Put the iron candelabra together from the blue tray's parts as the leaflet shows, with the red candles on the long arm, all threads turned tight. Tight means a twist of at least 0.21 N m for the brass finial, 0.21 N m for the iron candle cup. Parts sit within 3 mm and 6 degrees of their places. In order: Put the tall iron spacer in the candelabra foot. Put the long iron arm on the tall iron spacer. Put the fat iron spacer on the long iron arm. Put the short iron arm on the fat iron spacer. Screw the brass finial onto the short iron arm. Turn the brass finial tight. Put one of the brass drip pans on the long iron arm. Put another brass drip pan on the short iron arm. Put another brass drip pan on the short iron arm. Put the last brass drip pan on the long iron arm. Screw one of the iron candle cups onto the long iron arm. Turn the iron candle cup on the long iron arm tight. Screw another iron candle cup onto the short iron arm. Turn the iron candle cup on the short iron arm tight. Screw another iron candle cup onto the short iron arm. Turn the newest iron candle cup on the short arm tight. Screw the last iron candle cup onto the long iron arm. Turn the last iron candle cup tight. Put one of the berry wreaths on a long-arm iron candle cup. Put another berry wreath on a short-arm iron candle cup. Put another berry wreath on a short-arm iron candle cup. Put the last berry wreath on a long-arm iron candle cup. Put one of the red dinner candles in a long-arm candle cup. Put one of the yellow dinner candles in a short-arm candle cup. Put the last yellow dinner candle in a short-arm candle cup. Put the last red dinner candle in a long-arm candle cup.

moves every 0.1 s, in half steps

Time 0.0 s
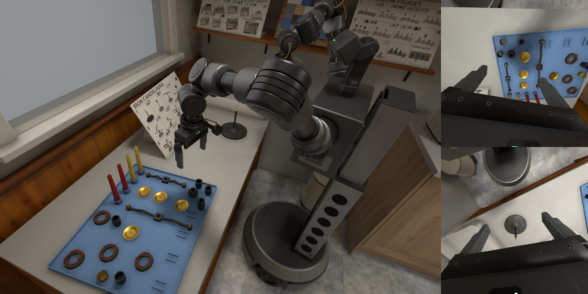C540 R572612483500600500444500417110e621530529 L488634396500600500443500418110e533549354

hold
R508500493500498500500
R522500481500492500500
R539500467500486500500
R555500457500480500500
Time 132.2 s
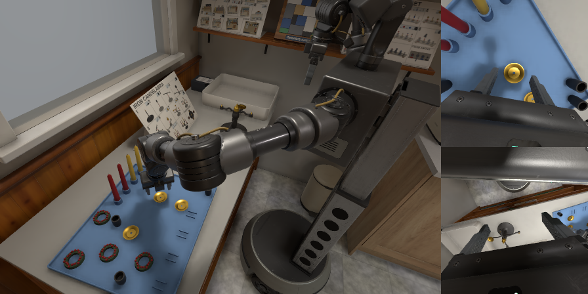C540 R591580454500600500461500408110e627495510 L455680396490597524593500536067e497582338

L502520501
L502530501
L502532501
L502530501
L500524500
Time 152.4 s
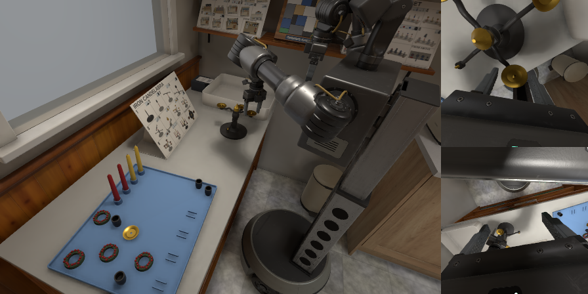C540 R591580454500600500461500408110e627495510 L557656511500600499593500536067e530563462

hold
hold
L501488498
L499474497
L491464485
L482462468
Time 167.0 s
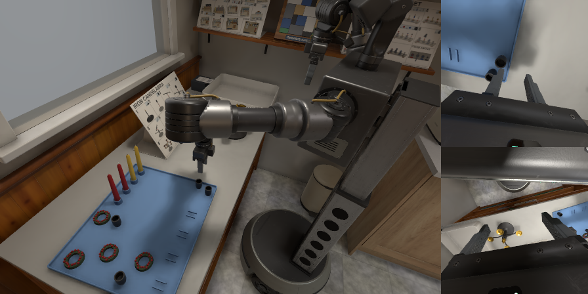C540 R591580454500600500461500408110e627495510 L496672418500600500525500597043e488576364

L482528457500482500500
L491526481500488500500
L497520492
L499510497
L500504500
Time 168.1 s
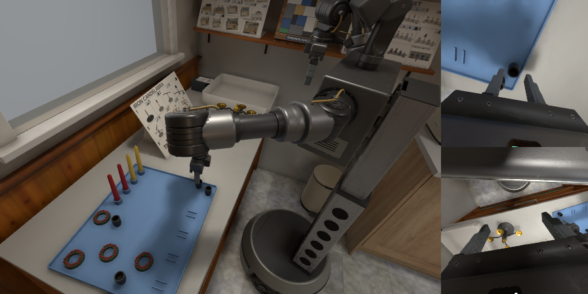C540 R591580454500600500461500408110e627495510 L493678412500600500515500599043e489580359

L503528497
L501532498
L500532500
L500526500
L500518500
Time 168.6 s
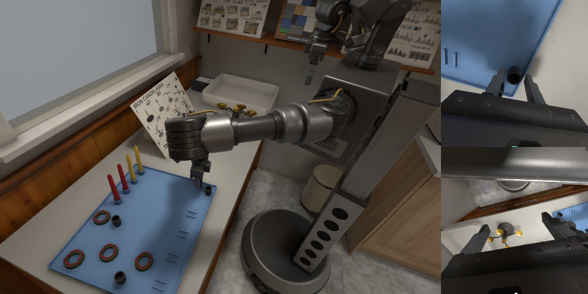C540 R591580454500600500461500408110e627495510 L493686411500600500515500599043e489584360

L500512500
hold
L500502500
L500500500500500500475
hold
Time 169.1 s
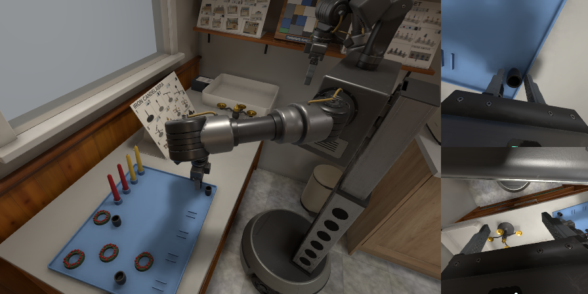C540 R591580454500600500461500408110e627495510 L493688411500600500515500599043e489585360

hold
hold
hold
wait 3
L502490501
L502478501
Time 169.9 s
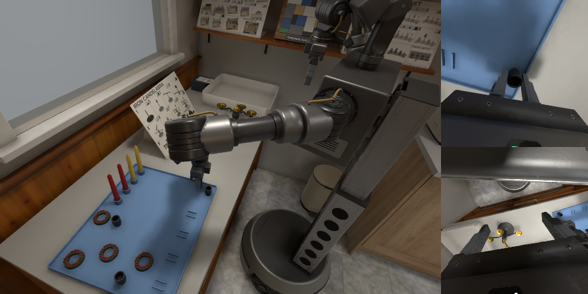C540 R591580454500600500461500408110e627495510 L493686411500600500515500599028e489585360

L500464500
L500454500
L500456500
L500466500
L500482500
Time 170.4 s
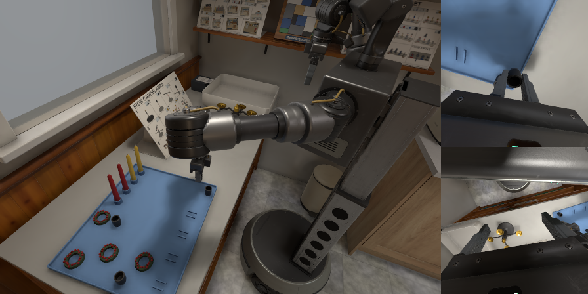C540 R591580454500600500461500408110e627495510 L493677411500600500515500599028e489580358

hold
hold
B500500499
L502498501 B500500490
B500500473
L500498504 B500500455
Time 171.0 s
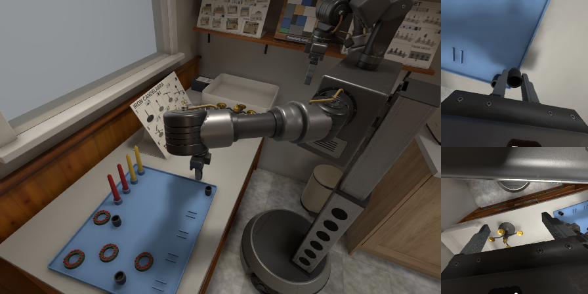C540 R592580455500600500458500409110e629495510 L493676416500600500518500598028e487579362

B500500443
R504500506 B500500439
B500500441
B500500452
B500500468
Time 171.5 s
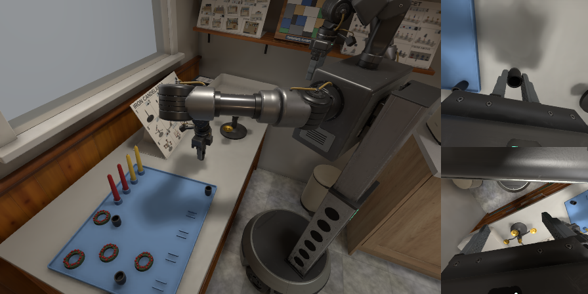C540 R600580464500600500440500420110e647495510 L494676446500600500538500592028e477579395

hold
R497500497 L500500496
hold
hold
hold
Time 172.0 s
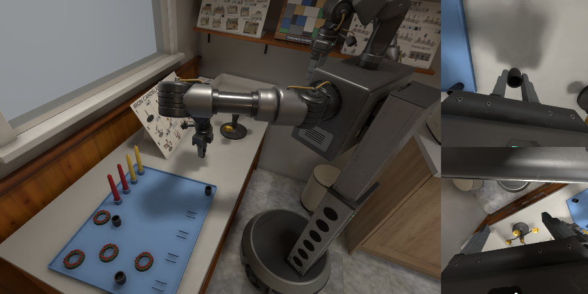C540 R600580464500600500438500421110e649495509 L495676448500600500540500592028e477579398

hold
hold
hold
L500496500
L502482501
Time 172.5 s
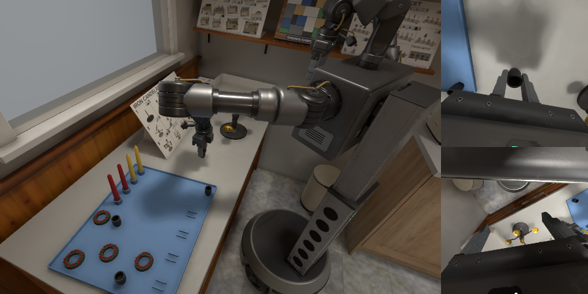C540 R600580464500600500438500421110e649495509 L495676448500600500540500592028e477579397

L503466503
L504450511
L507440523
L514438546
L522438569e509440572
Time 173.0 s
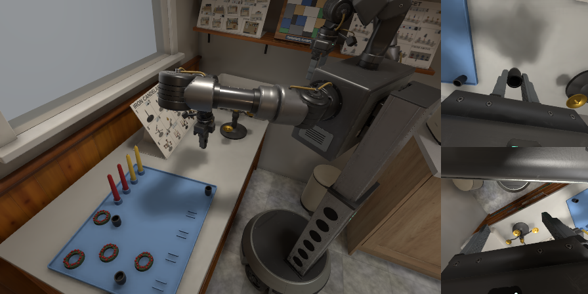C540 R600580464500600500438500421110e649495509 L496664453500600500540500592028e477573401

L527446587e515436592
L530456595
L533466603
L533476603e531472602
L533480603e541464604
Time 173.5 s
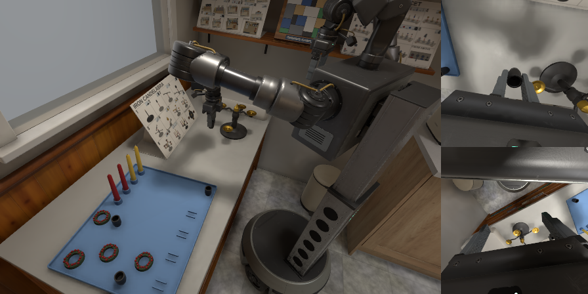C540 R600580464500600500438500421110e649496509 L504653478500600500540500592028e483561426

L535482602e542474596
L540484601e546488593
L546486598e549494590
L549484595
L554482595
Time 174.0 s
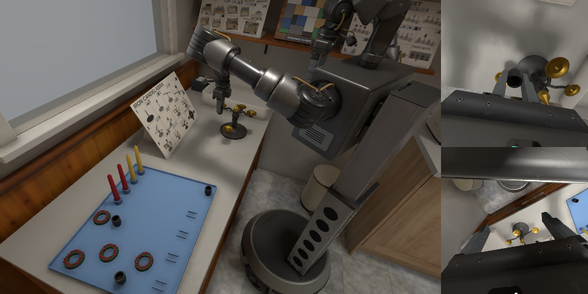C540 R600580464500600500438500421110e649495509 L515649504500600500540500592028e496557451

L560484591
L565486589
L569488586
L570490584
L569498581
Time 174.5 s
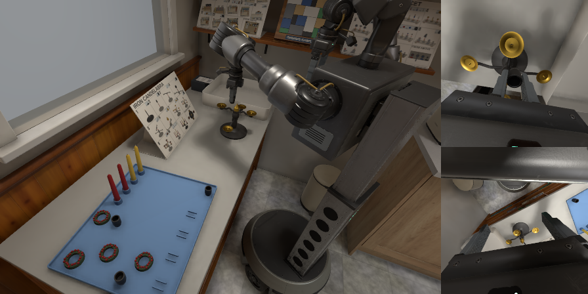C540 R600580464500600500438500421110e649495509 L532646528500600500540500592028e515558472

L569506581
L564522577
L555534567
L538546548
L522552530
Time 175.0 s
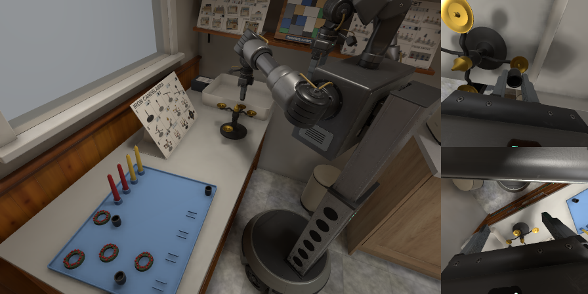C540 R600580464500600500438500421110e649495509 L548652546500600499540500592028e539566487

L509548513
L502536505
L499522502
L500512500
hold
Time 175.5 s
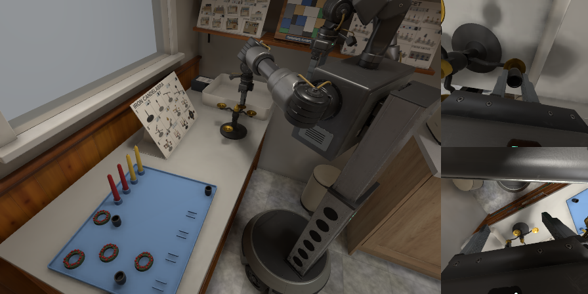C540 R600580464500600500438500421110e649495509 L549661548500600500540500592028e542573489

L501500498
hold
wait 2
L500500500
L500502500
L500506500
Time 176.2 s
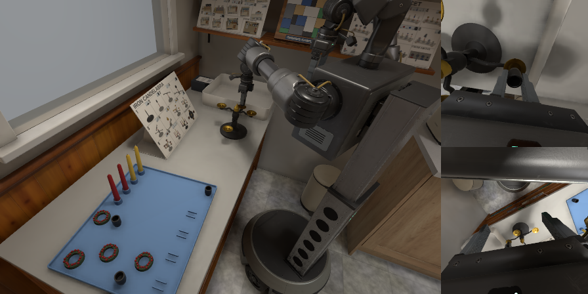C540 R600580464500600500438500421110e649495509 L549661548500600500540500592028e542573489

L500508500
L500508500
L500510500
L500514500
L500500500
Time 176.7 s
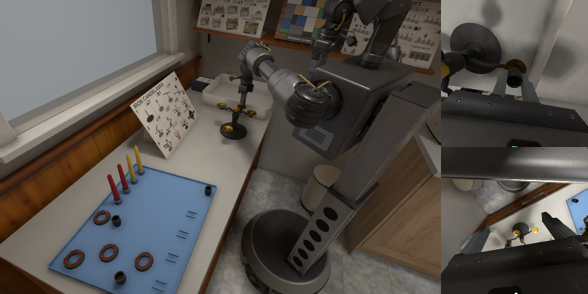C540 R600580464500600500438500421110e649495509 L549662548500600500540500592028e542574489

hold
hold
hold
hold
hold
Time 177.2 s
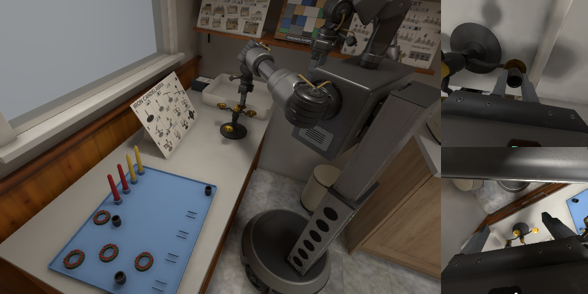C540 R600580464500600500438500421110e649495509 L549662548500600500540500592028e542574489

L498498499
L498496499
L499494502
hold
hold
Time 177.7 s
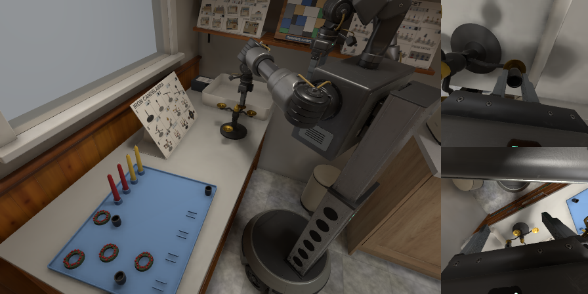C540 R600580464500600500438500421110e649495509 L549662548500600500540500592028e542573489

L501498498
hold
hold
L500498500
hold
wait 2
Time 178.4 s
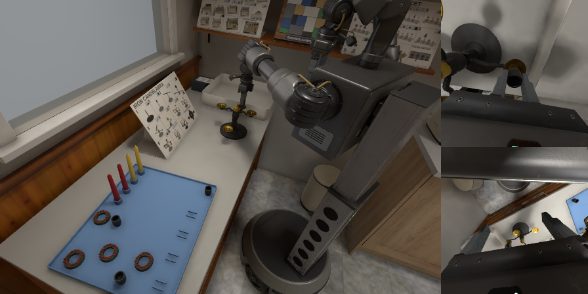C540 R600580464500600500438500421110e649495509 L549661548500600500540500592028e542573489

L500500500
L500502500
L500504500
L500506500
L500508500
L500510500
